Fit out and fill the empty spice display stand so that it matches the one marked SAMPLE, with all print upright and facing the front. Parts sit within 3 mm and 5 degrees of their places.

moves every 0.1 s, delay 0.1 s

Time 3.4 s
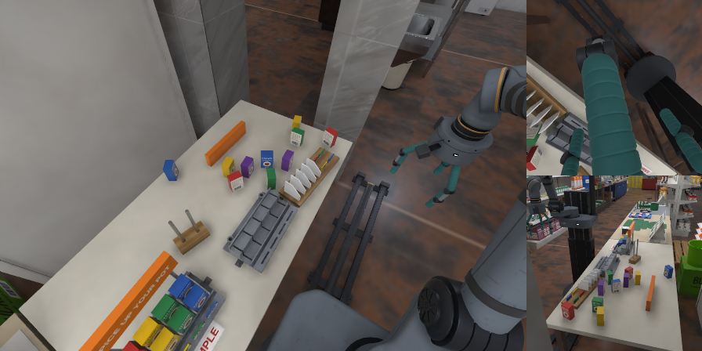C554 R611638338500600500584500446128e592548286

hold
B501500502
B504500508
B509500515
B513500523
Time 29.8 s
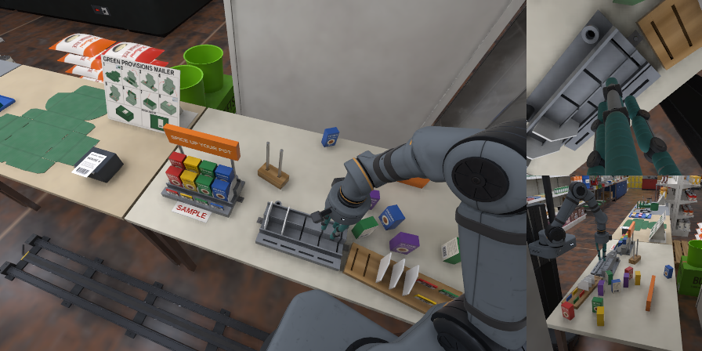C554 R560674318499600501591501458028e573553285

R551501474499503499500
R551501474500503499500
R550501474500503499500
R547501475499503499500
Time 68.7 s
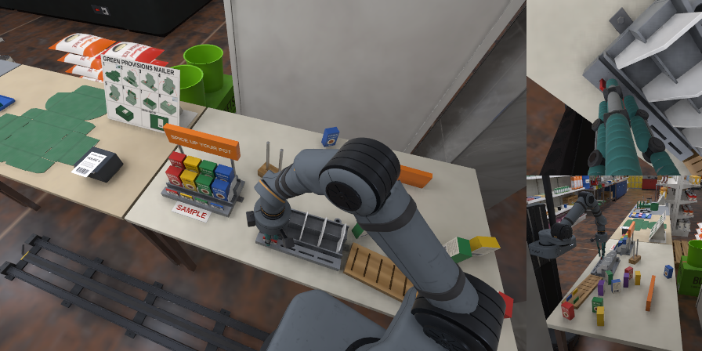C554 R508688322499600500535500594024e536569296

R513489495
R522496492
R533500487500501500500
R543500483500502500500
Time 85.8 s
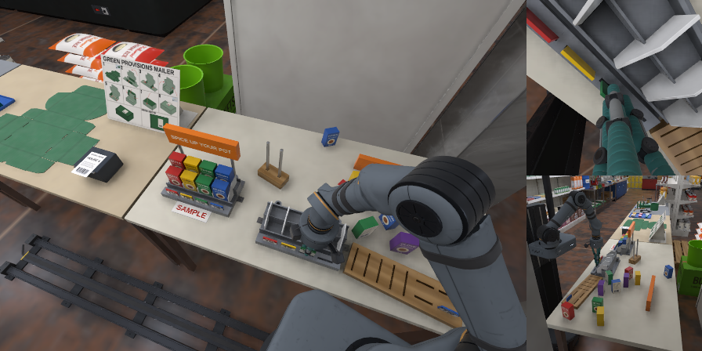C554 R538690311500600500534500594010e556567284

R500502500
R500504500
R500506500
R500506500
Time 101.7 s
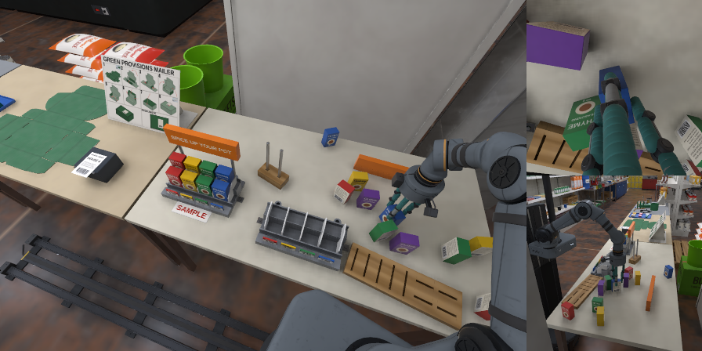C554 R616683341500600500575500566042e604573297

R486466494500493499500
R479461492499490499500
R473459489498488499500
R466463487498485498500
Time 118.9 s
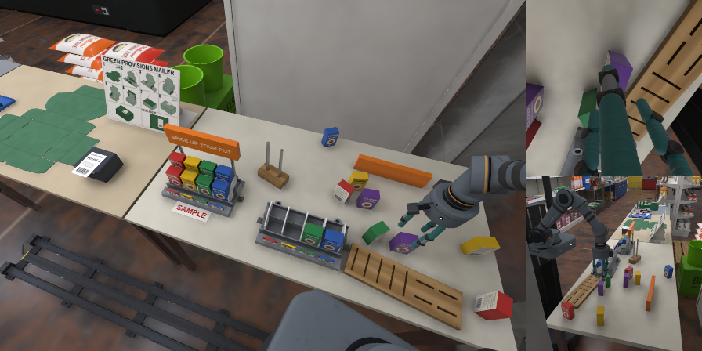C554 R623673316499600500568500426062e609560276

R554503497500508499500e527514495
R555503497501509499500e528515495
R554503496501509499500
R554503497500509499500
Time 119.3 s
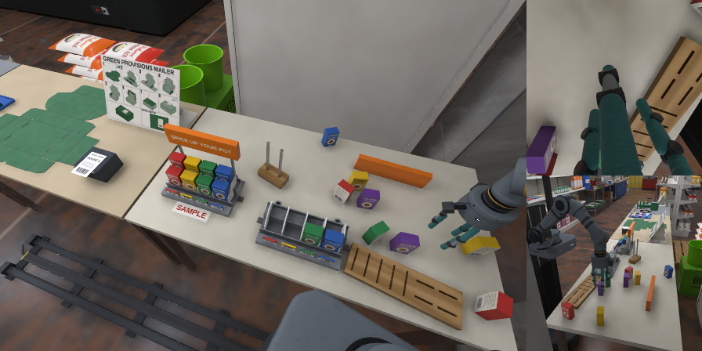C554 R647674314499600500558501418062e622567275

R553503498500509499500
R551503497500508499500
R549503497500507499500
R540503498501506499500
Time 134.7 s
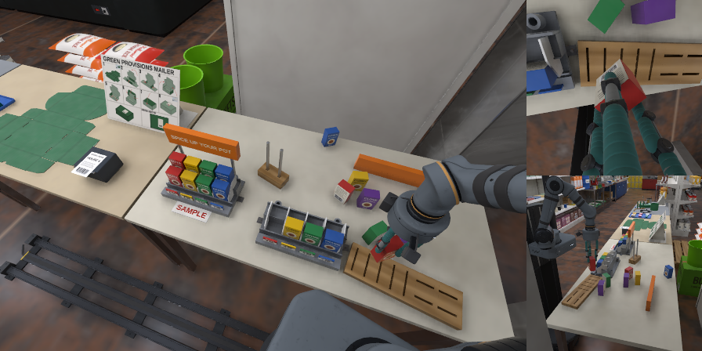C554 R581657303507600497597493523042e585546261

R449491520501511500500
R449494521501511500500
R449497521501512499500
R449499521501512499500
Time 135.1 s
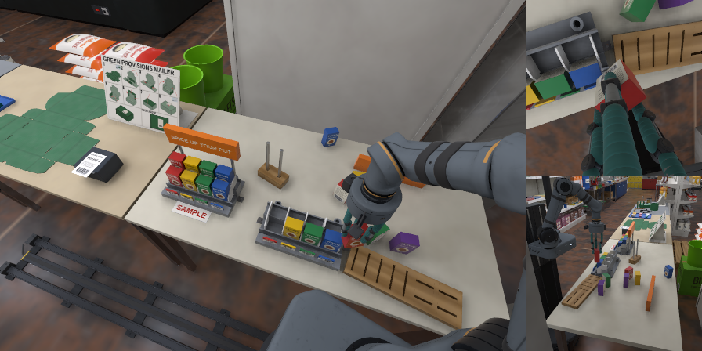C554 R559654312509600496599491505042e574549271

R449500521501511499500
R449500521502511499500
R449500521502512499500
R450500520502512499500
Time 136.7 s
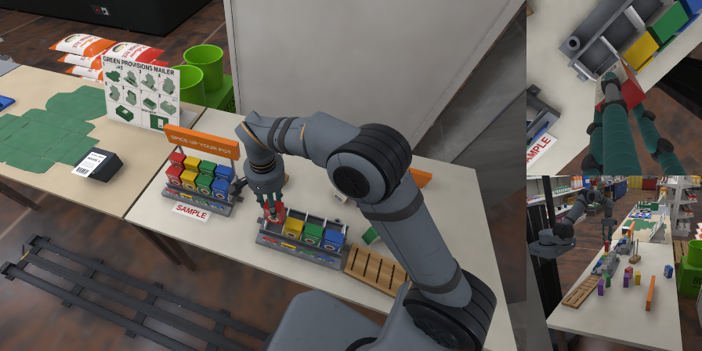C554 R509660334513599496593487465042e538566299

R500503501499500500500
R500506501
R500508500
R500508500
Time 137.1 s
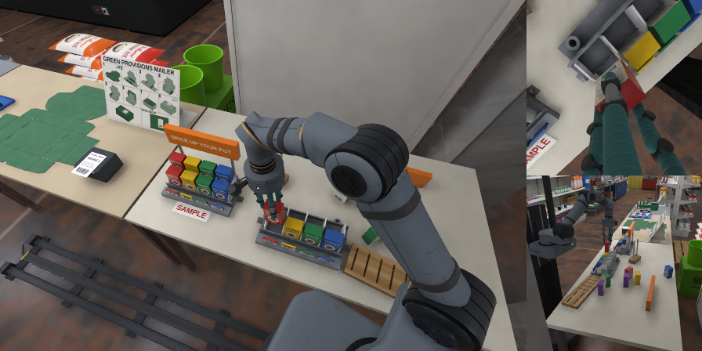C554 R509663334513599495593486465042e537567300

R499506500500499500500
R497504501
R498505500500500501500e503506499
R502508499501500504500e508504496
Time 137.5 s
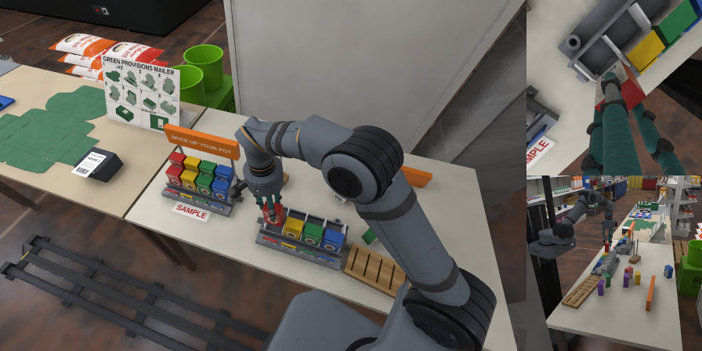C554 R508665335512599495593486466042e537569300

R506514498503500507500e516501491
R508519498504500510500
R507523498502500508500
R504523500501500505500
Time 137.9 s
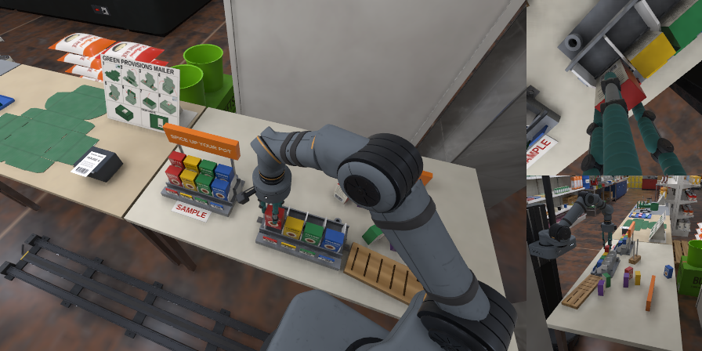C554 R510672334501600499594498466042e543570297

R501520501
R499514500
R500508499
R501505499
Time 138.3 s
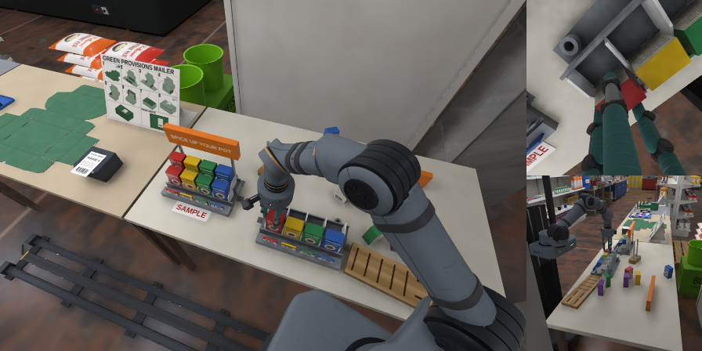C554 R511679334500600500594500466042e543573298

hold
hold
R500501500500500500514
R500501500500500500512
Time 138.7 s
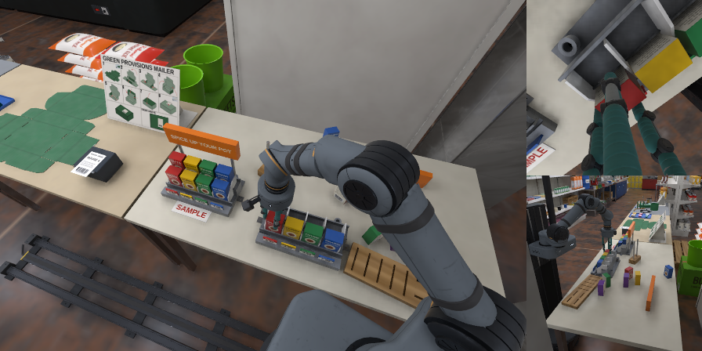C554 R511680334500600500594500466044e543573298

hold
hold
hold
hold
R500492500
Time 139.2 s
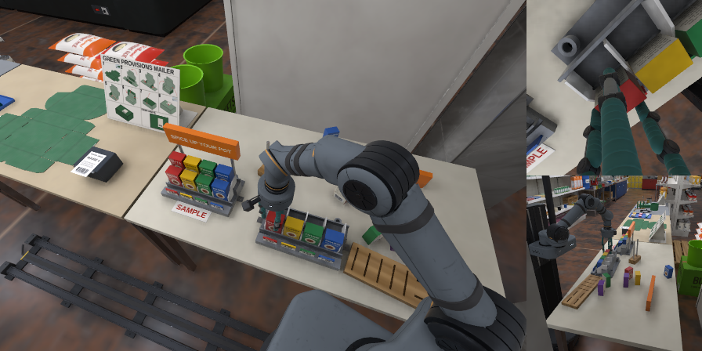C554 R511680334500600500594500466054e543573298

R500483500
R500476500
R500474500
R500478500
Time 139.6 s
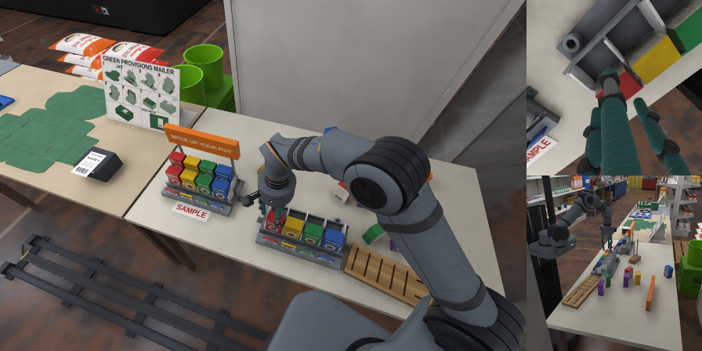C554 R511671334499600500594501466054e545568296

R500485500
R500493500
hold
hold
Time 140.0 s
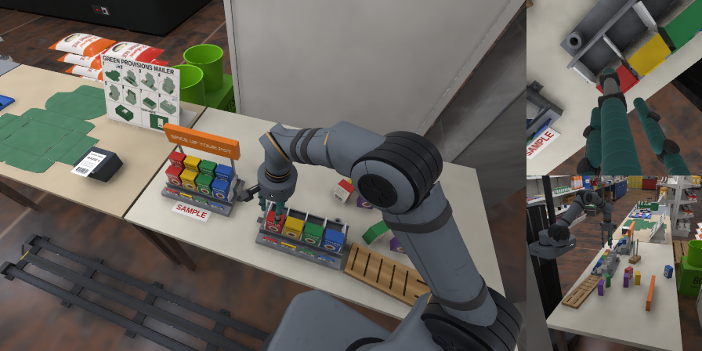C554 R511667334500600500594500466054e546566295

B500501500
B498509499
B494523499
B491538498
B490549497
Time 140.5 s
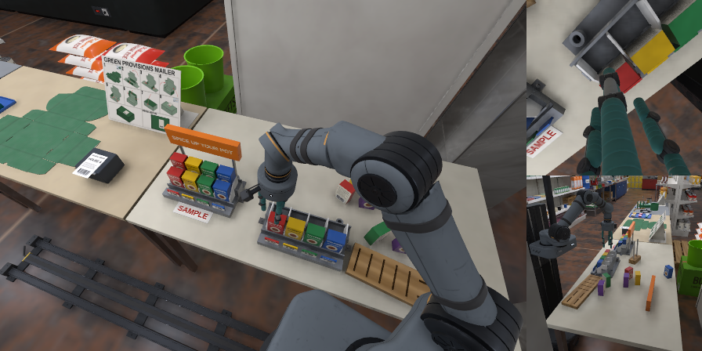C554 R510667334499600500594501466054e542566296

B488553496
B488551497
B490544497
B492532498
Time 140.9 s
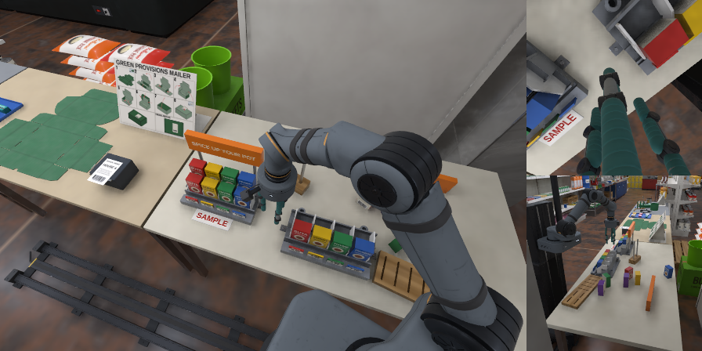C554 R511667334500600500594500466054e544566296

B496516499
hold
hold
hold
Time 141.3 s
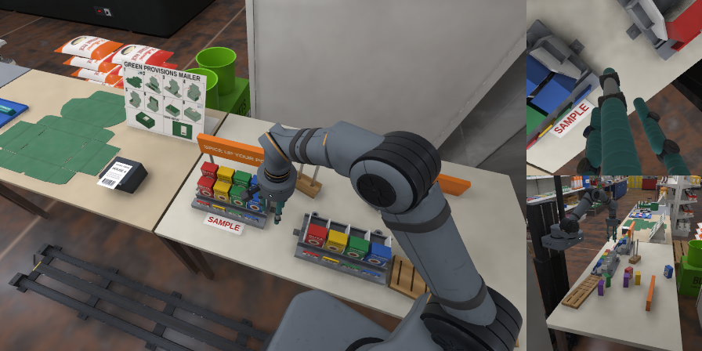C554 R511667334500600499594500466054e546566295

hold
hold
hold
hold
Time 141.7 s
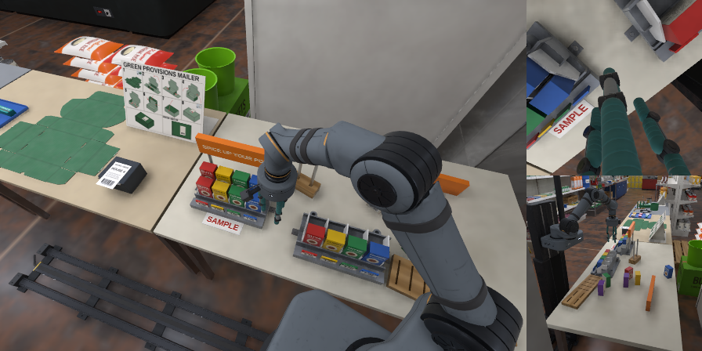C554 R511667334500600500594500466054e546566295

R505497505501499500518
R512493512502497499500
R522488521503496499500
R529484527504495499500
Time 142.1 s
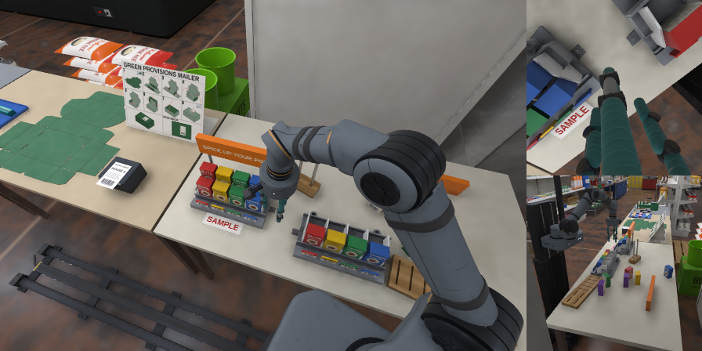C554 R514665337500600502595500469062e549565296

R534481533506493498500
R536480536506492497500
R537479537506493497500
R536480535506493497500
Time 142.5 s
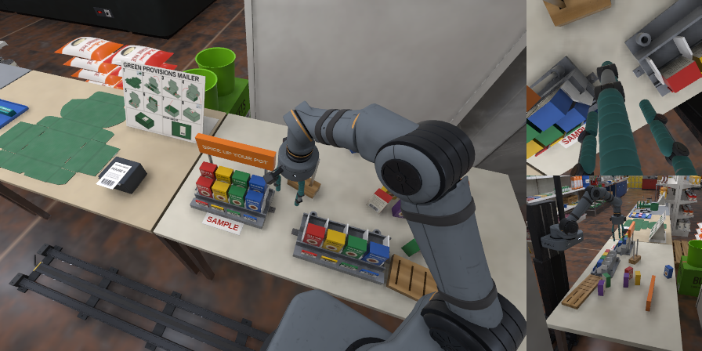C554 R529656351502599510598500478072e557562298

R532483530505494497500
R527486527505495497500
R526490526505495497500
R528493527505494497500
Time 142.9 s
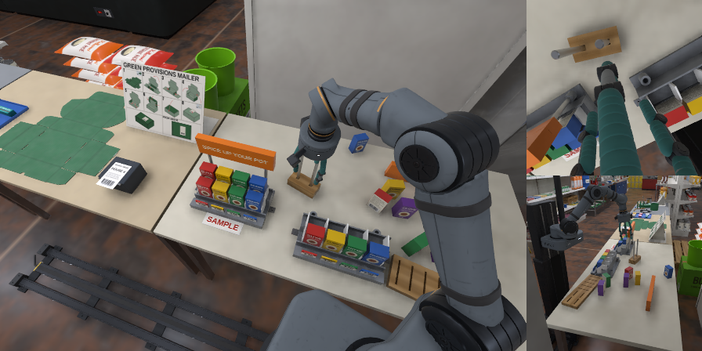C554 R543649364505598517599497487072e562561300

R532495530505494497500
R533496533505494497500
R530497530505494497500
R524499524505495497500
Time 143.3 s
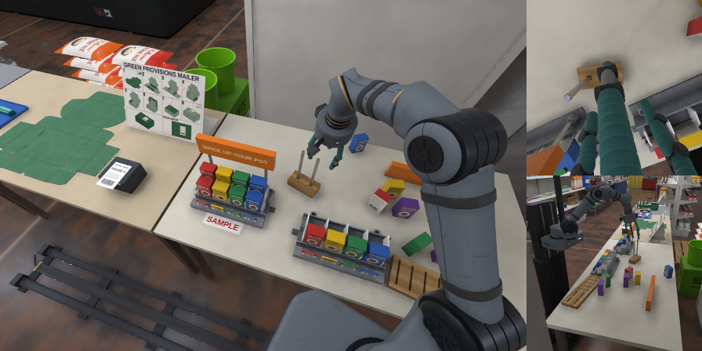C554 R556647376507597524600494496072e568563304

R518500517504497498500e508508505
R515503514503497498500
R517509517503496498500
R523515523504496497500
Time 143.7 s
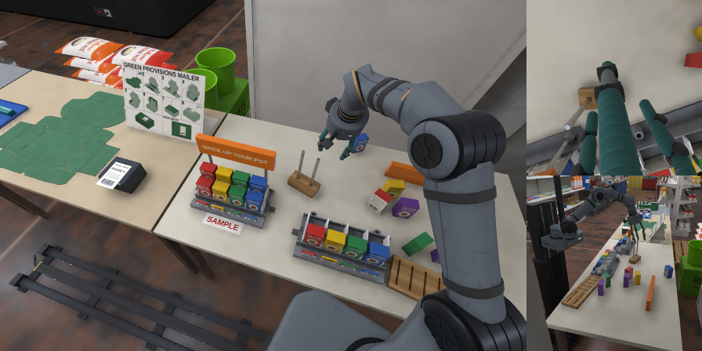C554 R564648384509595529600491502072e571566307

R529521528504495497500
R534524532505494496500
R537526535506493496500
R536526536507493496500
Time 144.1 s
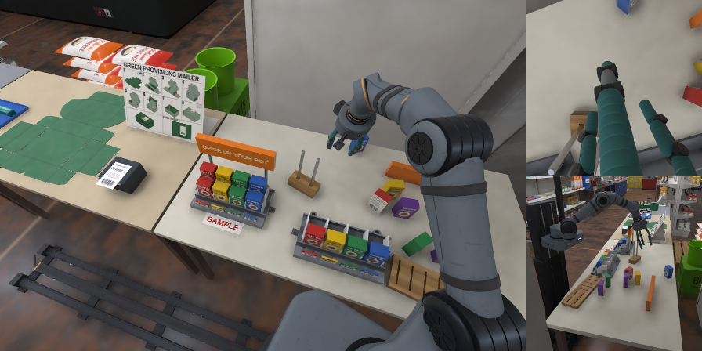C554 R578657396511593535598485509072e576575315

R536526536507493495500
R536526536506493495500
R535525534506494495500
R532523532506494495500
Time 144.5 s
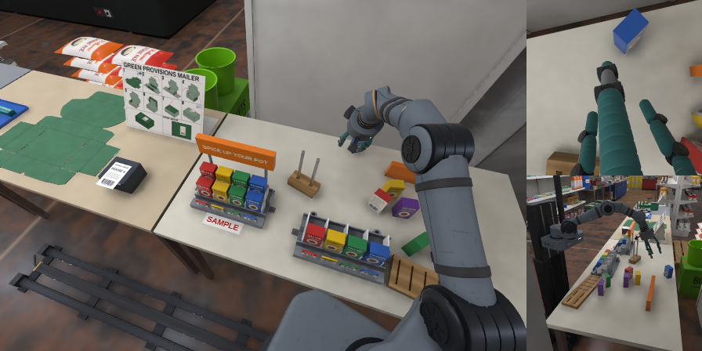C554 R594669411513589543596477518072e583587324

R527519527505495496500
R522515522504496497500
R515511516504497497500
R509507510
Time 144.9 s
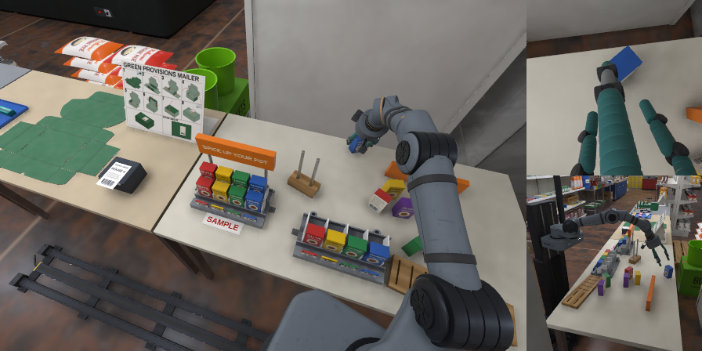C554 R605677421515586549593471523072e587598329

R504502505502499499500
hold
hold
R500500500
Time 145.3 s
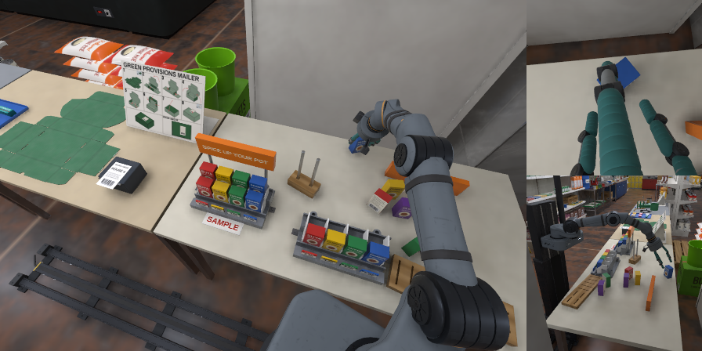C554 R607678423515585551592469524072e587599330

R500501501
R501507505500501500500
R502513510500502501500
R502519513
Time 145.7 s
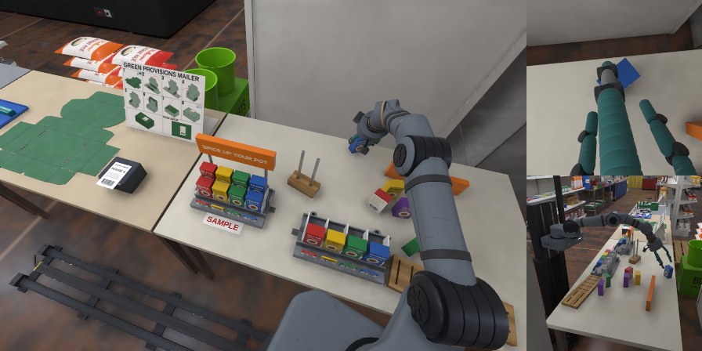C554 R607680425515585551593470523072e587603332

R503521514
R503519511
R503514509500500499465
R501508506
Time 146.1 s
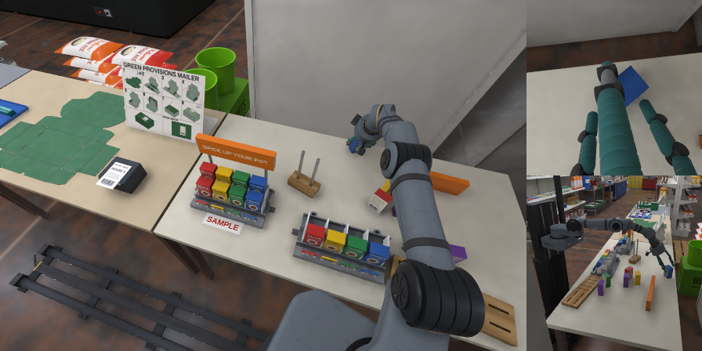C554 R608688429515585550593470522072e584613336

R500503503
R501500500501500500500
hold
hold
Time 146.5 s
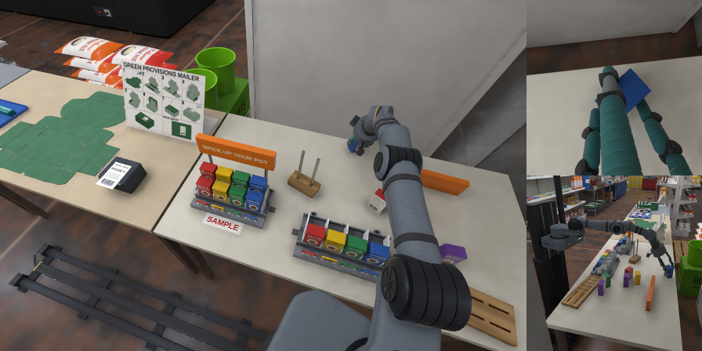C554 R609689430515585551593470522057e584614337

R499503501
hold
hold
hold
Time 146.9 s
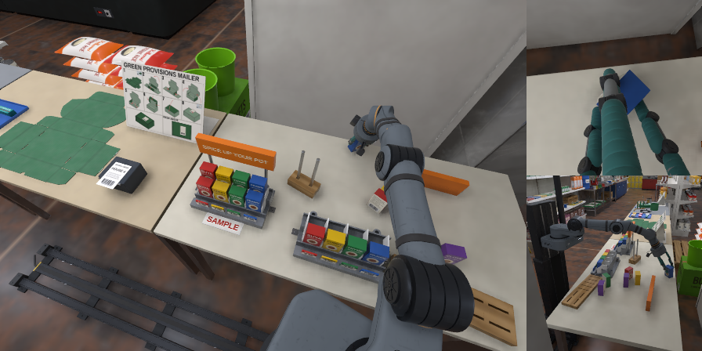C554 R609687431516584551593469522049e584614337

hold
R498505501
R498502501
R498498501
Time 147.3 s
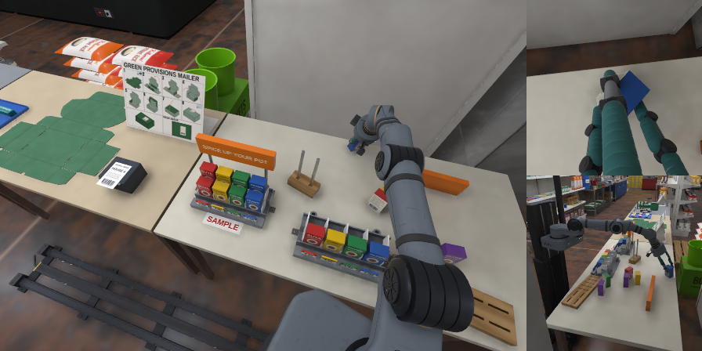C554 R609687431516585551593469522045e584614337

R500493500
R499484496500501500500
R499478488498502500494e504477491
R496478474496504501500e505466485
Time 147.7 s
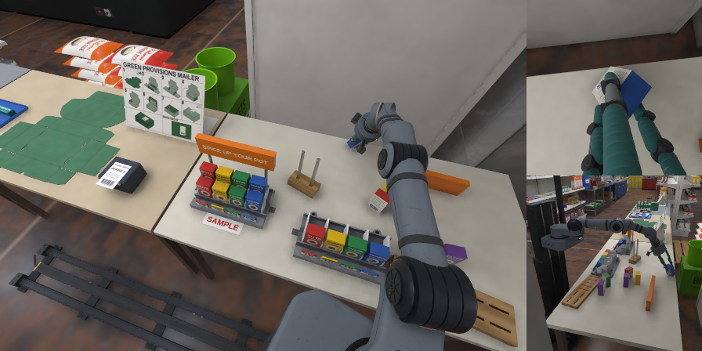C554 R608683429516585550593470521042e585607335

R494482461494507501500e502457479
R492482451493508501500e500456476
R491482446492509501500e498459473
R491482444491510500500e495462472
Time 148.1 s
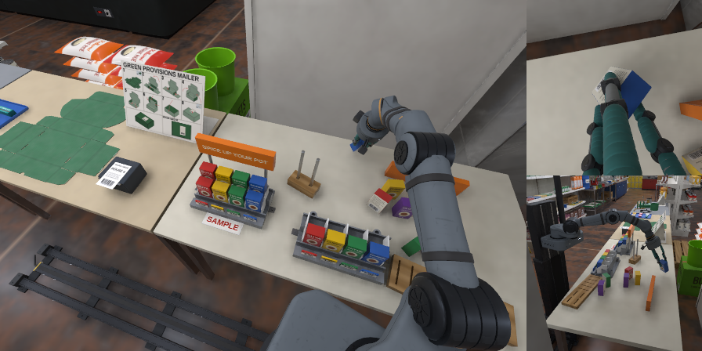C554 R605675412520589542595472514042e585589324

R491483444491510500500
R491483445491511500500
R491483445491511499500
R491482445491510499500
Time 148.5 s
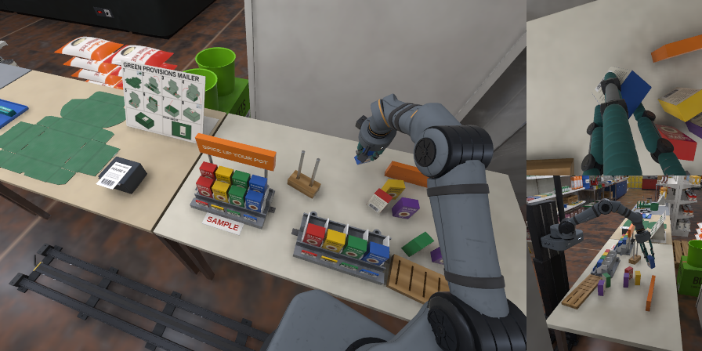C554 R601667389525592529596473503042e582575312

R491482445491510499500
R492483444492511498500
R492484444492511497500
R491484444492511497500
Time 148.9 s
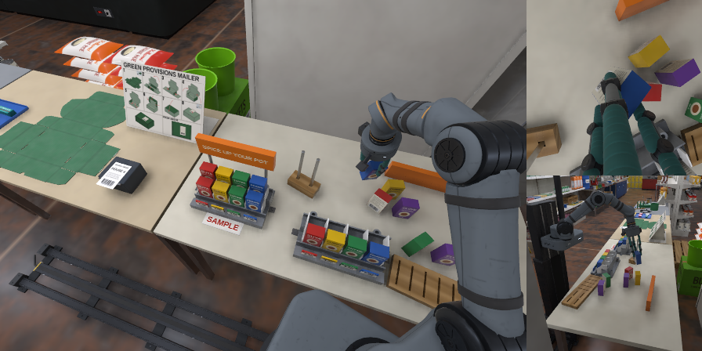C554 R597660365530594515595471491042e579564300

R491485444492511497500
R491486443492511497500
R492485444492511496500
R492486447493511496500
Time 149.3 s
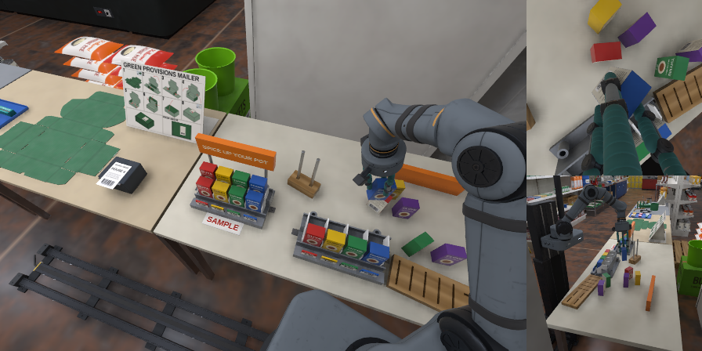C554 R593653341536593501592465480042e577555289

R492487452493510496500
R493489460494508497500
R494492468495506498500
R496495477497505498500
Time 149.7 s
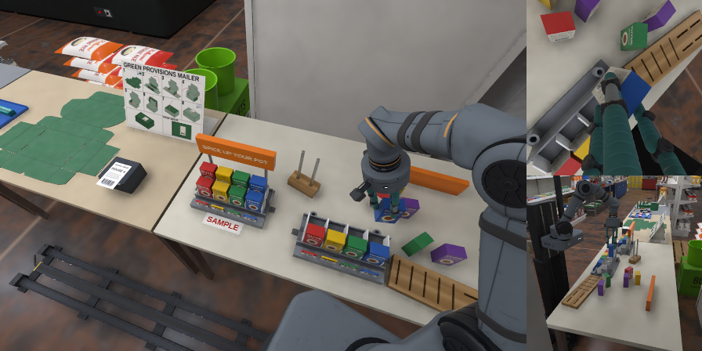C554 R589648323540591490587459472042e575551282

R498496485498503498500
R499498493
R499499498
hold
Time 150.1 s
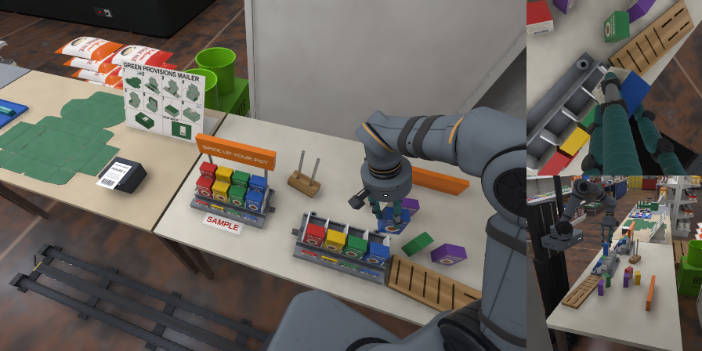C554 R588647317541590486585457470042e575550280

hold
R500505500500503499500
R499509499500506498500
R499511500500507498500
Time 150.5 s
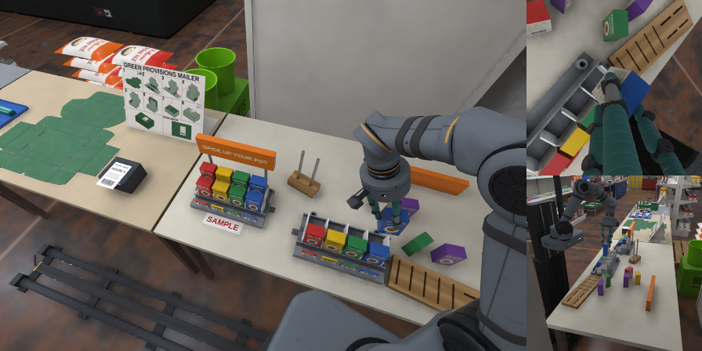C554 R588649317542590484583455466042e574551282

R499512500501506498500e497509508
R500520500501504499500e497512509
R500527499e497513510
R500526500e497512509
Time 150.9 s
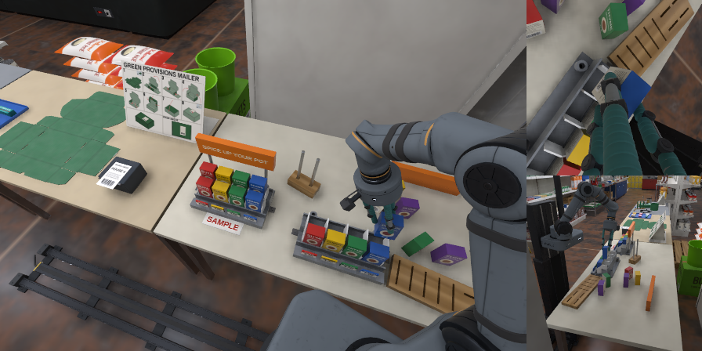C554 R588657317542589482580454461042e572556287

R499520500
R499513499
R500509500
R499506501
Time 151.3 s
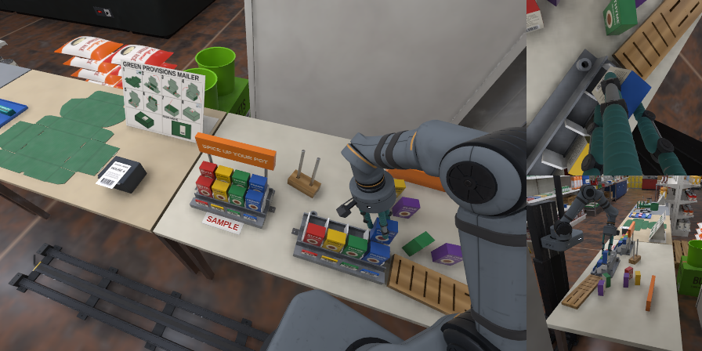C554 R588663317542589482580454461042e571559289

R497504501
R498505500501500501500
R501507499501500503500
R505510499502500507500
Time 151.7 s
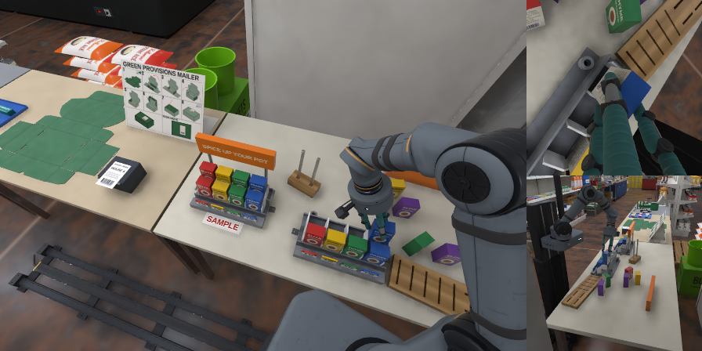C554 R587665317541590483581456461042e572559290

R506513499503500509500
R506513499503500508500
R504512500502500505500
R501510500
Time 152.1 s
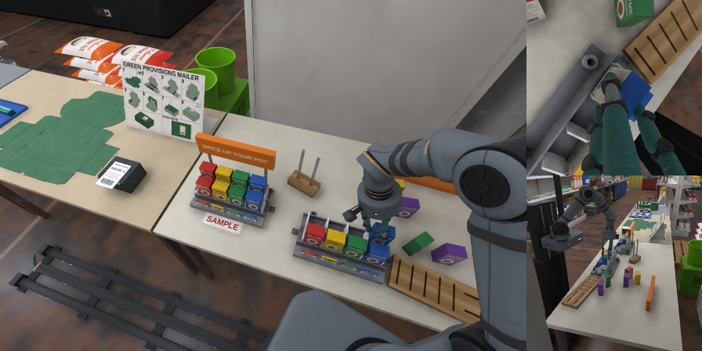C554 R590671317531594486585466459042e576560288

R500507500500500501500
hold
R500502499
hold
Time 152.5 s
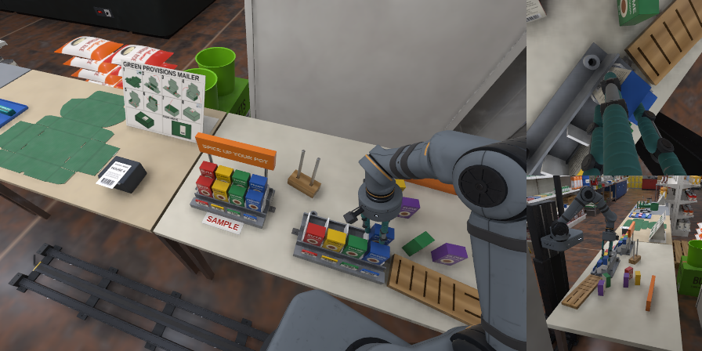C554 R590672317531594487585467459042e577560288

hold
R500500500500500500500
hold
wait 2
R500500500500500500514
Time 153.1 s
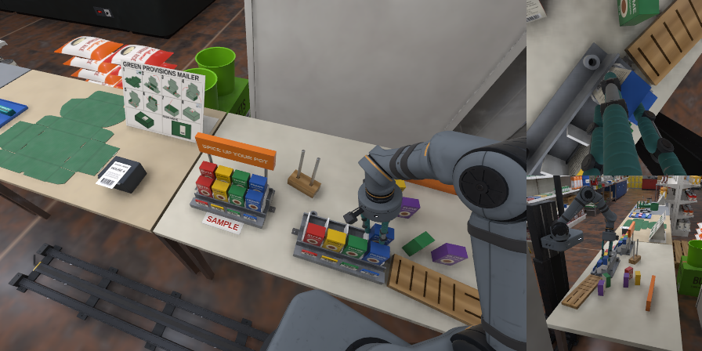C554 R590672317531594487585467459042e576560288

R500500500500500500512
hold
hold
hold
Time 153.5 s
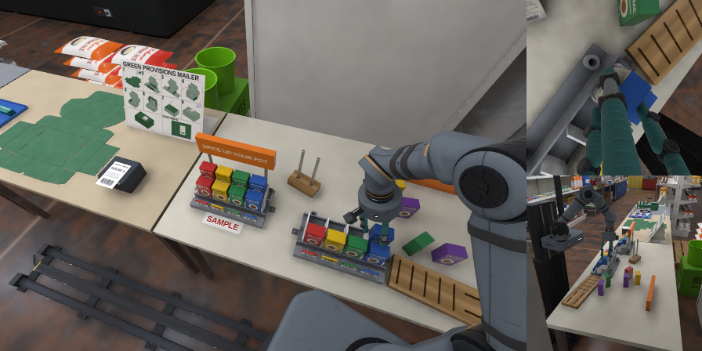C554 R590672317531594487585467459054e576560288

hold
R500493500499500501500e502492501
R501484500499500501508e503489496
R501475500500500500500e504486490
R501470499
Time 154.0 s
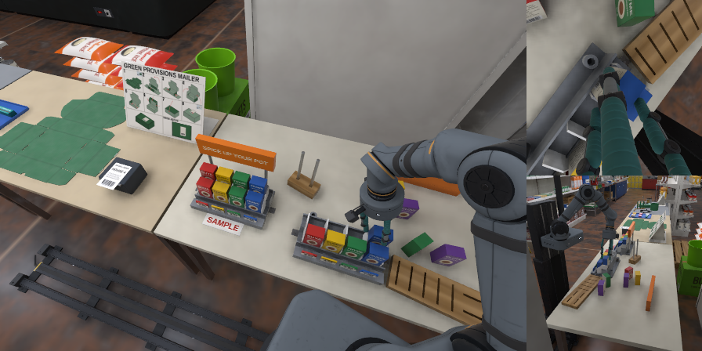C554 R590668317530594487585467459062e577558286

R501473500
R503481500500500501500
R511491500501501502500
R519498499502502503500
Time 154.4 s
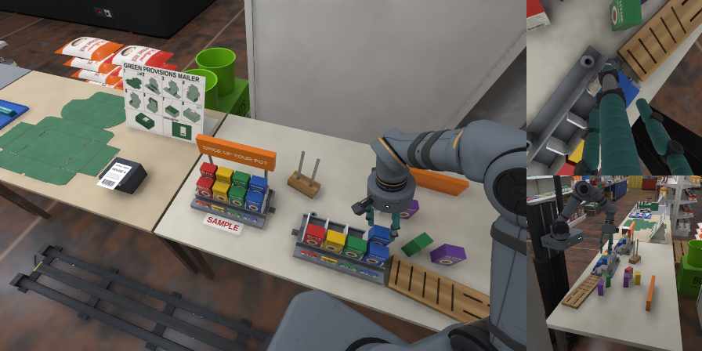C554 R592659316529595488586469459062e580553280

R529502499503503505500
R536502500503503507500
R536502500503503507500
R530502500503502506500
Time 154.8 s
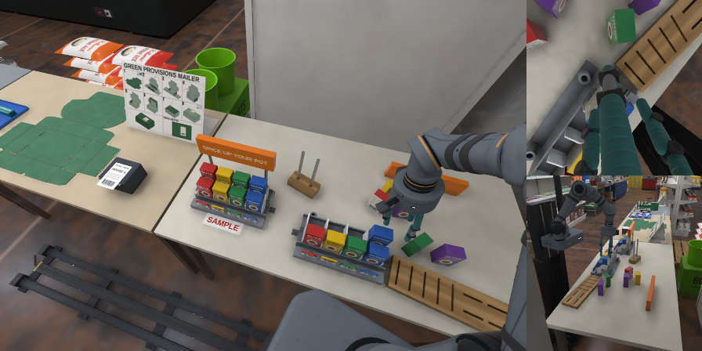C554 R605660316519598491586479454062e590553276

R521503500503502505500
R516504500503502503500
R518509499502502503500
R523516499502502504500
